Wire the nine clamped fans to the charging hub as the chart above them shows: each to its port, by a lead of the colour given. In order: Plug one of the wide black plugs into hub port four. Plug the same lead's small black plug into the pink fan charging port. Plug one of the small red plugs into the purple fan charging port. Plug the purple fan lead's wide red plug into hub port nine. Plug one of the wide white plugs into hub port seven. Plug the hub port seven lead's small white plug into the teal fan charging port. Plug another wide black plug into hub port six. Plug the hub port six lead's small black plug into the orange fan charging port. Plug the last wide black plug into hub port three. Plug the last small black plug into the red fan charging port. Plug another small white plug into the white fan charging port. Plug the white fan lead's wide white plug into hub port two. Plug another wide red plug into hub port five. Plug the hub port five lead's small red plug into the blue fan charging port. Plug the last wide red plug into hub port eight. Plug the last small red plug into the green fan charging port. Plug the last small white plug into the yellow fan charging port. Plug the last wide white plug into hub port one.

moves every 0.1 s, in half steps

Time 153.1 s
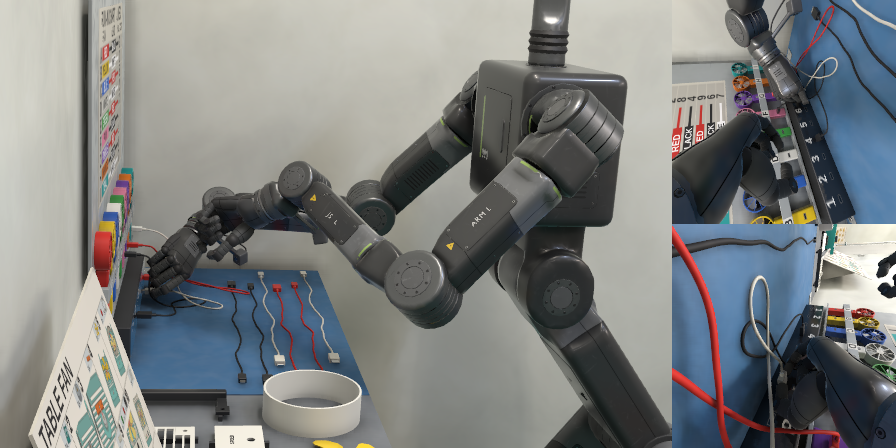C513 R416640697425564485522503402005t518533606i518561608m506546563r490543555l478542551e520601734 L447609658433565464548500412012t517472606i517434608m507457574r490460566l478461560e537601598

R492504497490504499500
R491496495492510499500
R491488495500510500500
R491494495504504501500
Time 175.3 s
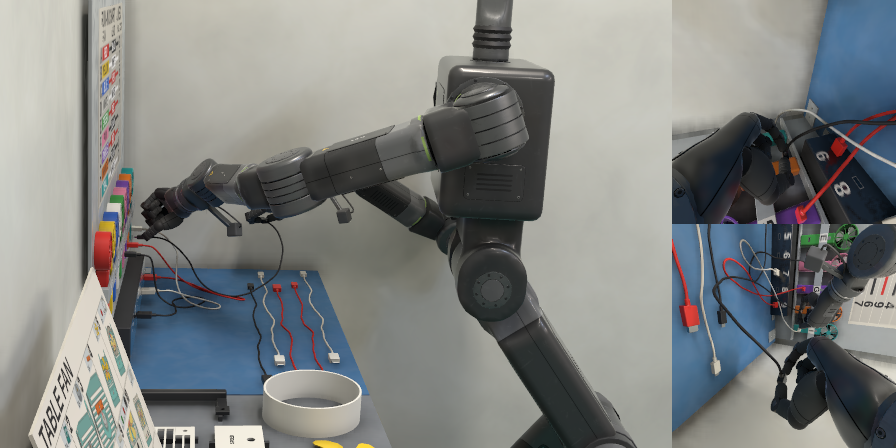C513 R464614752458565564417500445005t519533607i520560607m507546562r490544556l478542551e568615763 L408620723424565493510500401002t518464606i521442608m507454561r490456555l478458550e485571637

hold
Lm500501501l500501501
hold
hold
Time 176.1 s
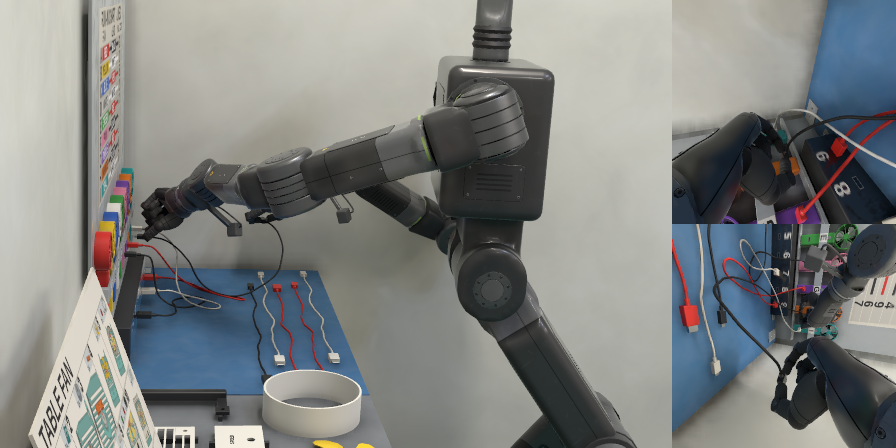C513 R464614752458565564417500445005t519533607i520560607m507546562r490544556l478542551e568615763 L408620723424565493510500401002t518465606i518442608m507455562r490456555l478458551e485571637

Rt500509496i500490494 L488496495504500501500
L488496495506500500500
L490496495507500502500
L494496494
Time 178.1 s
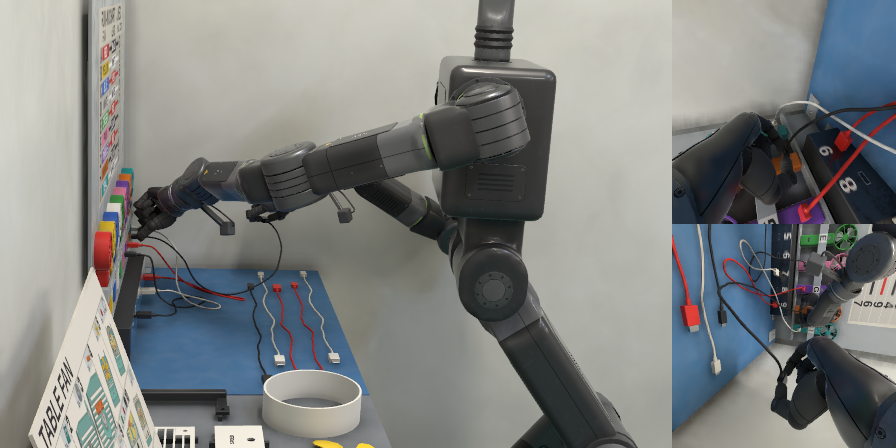C513 R465614752457564564417499445005t519532607i518560607m507546562r490544556l478542551e568615763 L404620722424565491510498401002t520465606i519441607m507455562r490456556l478458551e486569641

L485496492494508500500
L484498490504502501500
L485506486511496503500
L486506488509494501500
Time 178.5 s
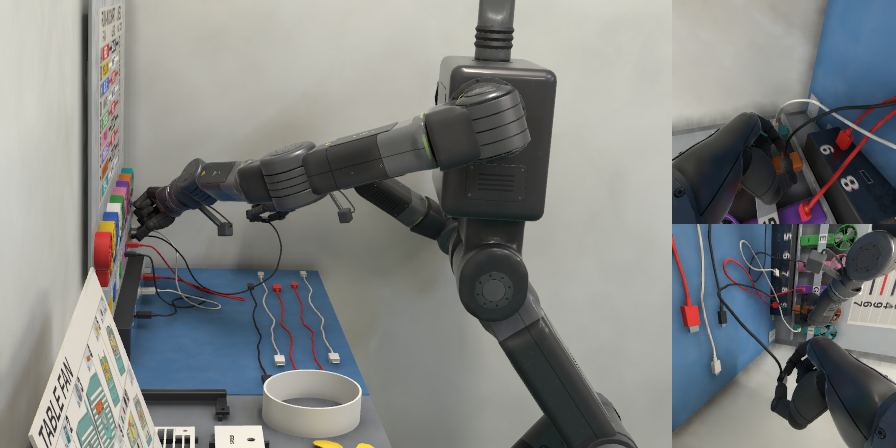C513 R465614752457564564417499445005t519532607i518560607m507546562r490544556l478542551e568615763 L404620722423564494509501400002t520465606i519441607m507455562r490456556l478458551e485569640

Rt499509495 L486502490502496499500
L487498492
hold
hold
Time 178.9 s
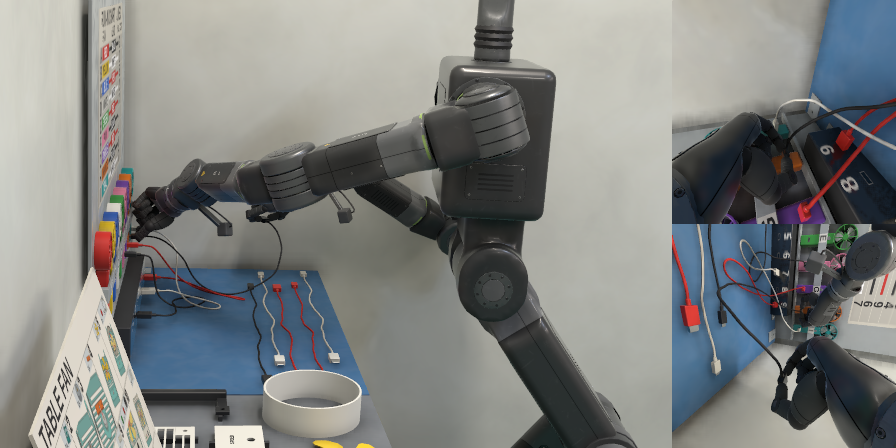C513 R465614752457564564417499445006t518532606i518560607m507546562r490544556l478542551e568615763 L403620722424565494510501400002t520465606i519442607m507455562r490456556l478458551e485569640

L492498494498498501500t499483490i503515491
L494498495t500494497i501506497
L497498497t500501500i501500500
L501498496t500501500i500499500
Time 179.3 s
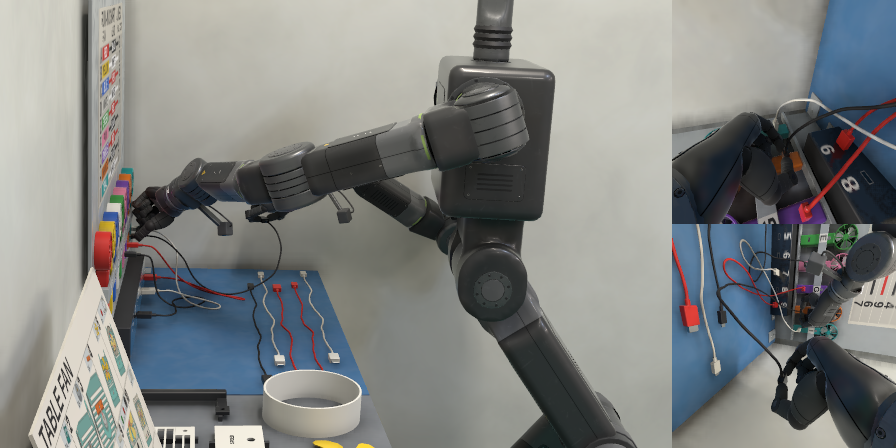C513 R465614752458564564417499445006t518532606i518560607m507546562r490544556l478542551e568615763 L403620722424564492510500401002t521466606i519442607m507455562r490456556l478458551e485569641

L505502496t500502500i500498500
L510504499t500502501i500498500
L517506501t500502500i500498500
L521504502m500500501r500501501l500500501
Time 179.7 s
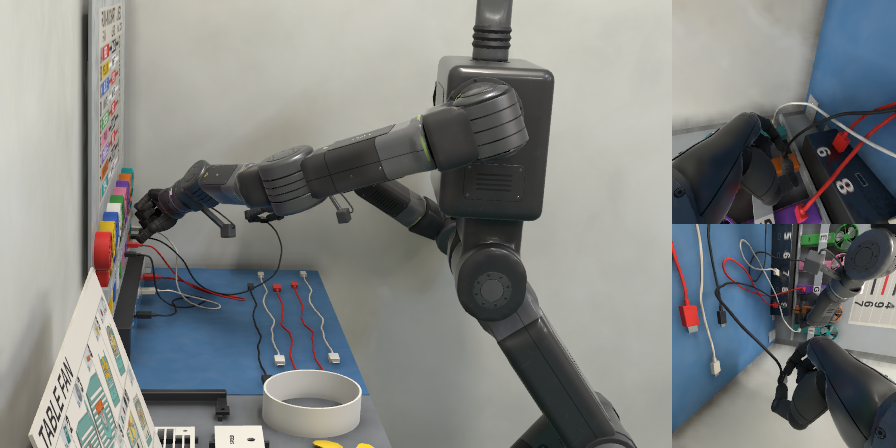C513 R464614752458565564417500445006t518532606i518560607m507546562r490544556l478542551e568615763 L405621722424564492511500401006t520468606i519439607m507455562r490456556l478458551e486571639

L521502502t498500500i499499500m500501505r500502503l500502504
L519498500t498500500m500501506r500504505l500501503
Lt498500500m500500506r500502506l501502505
L506498498m500500506l500500503
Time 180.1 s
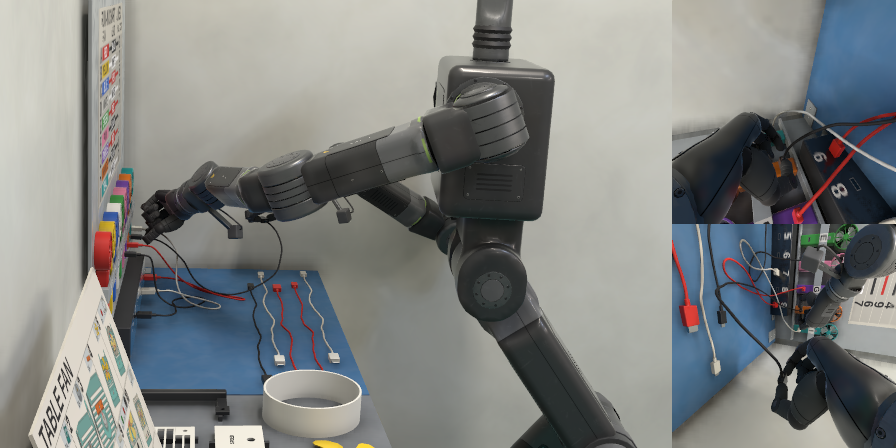C513 R464614752458565564417500445006t518532606i518560607m507546562r490544556l478542551e568615763 L408621723424564492511500401006t518468606i518438607m507456569r490460562l478460556e486572637

Lm500500505r500499503l500500503
Lm500501503r500500502l500500502
Lm500500502r500500502
Lt499495501i500504501r500500502l501501502
hold
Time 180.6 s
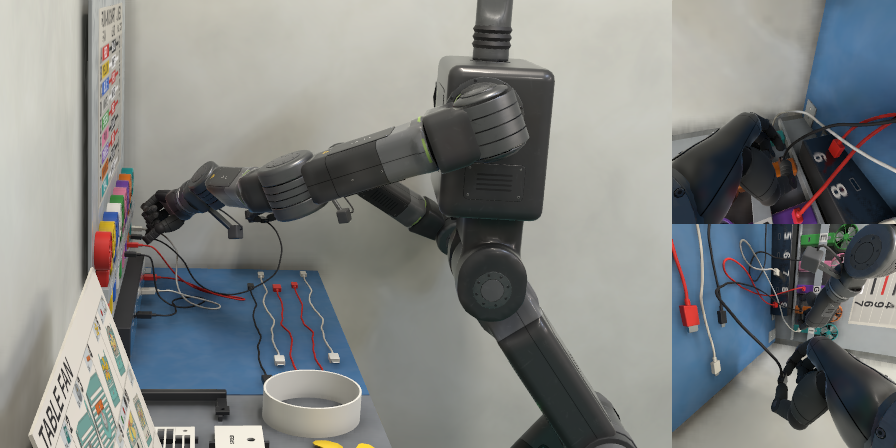C513 R464614752458565564417500445006t518532606i518560607m507546562r490544556l478542551e568615763 L408621723424564492510500401005t518467606i518439608m507456574r490460565l478461559e486572637

L501500497t500496500i501505500
Rt498509495
Li500502500
Lt500499500
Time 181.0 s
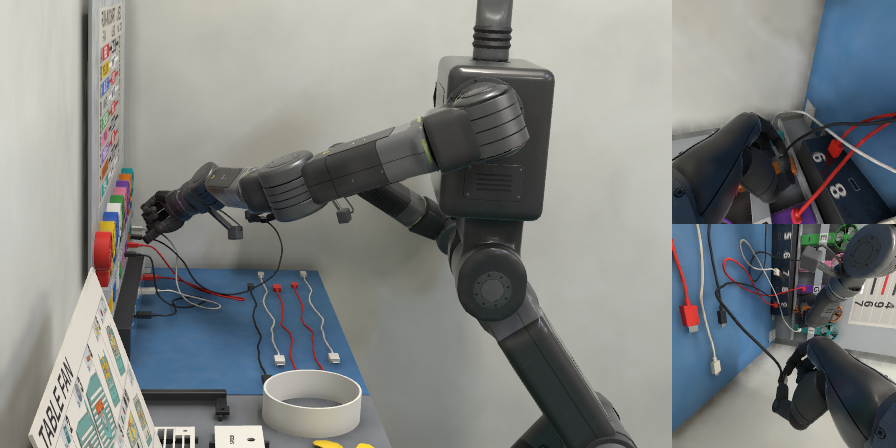C513 R464614752458565564417500445005t517533606i518560607m507546562r490544556l478542551e568615763 L408621723424564492510500401000t518464606i519443608m507456574r490460566l479461560e486573637

Lt500499498i500504498r500500499l500500499
Lt499500500i500501500r499500500l500499500
Lt500499500i500499500
Lt500499501
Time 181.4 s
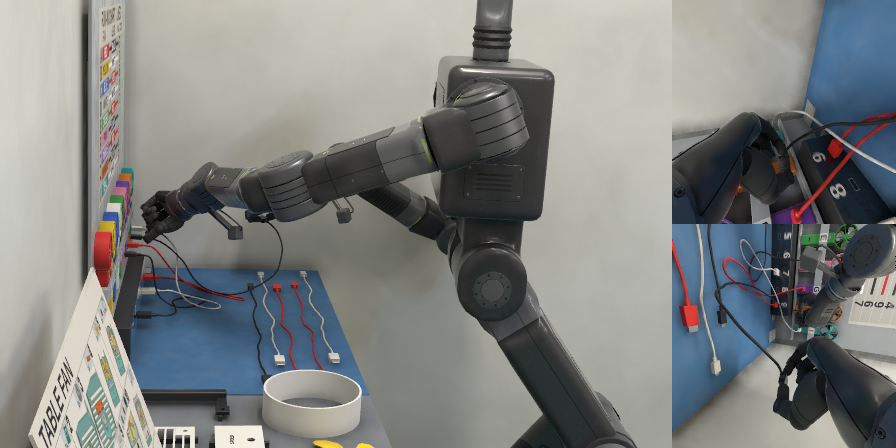C513 R464614752458565564417500445005t516533606i518561607m507546562r490544556l478542551e568615763 L408621723424564492510500401000t517463606i519445608m507456574r490460566l479460559e486573637

L499496498
L496496499l500501500
L493494498
L490496495
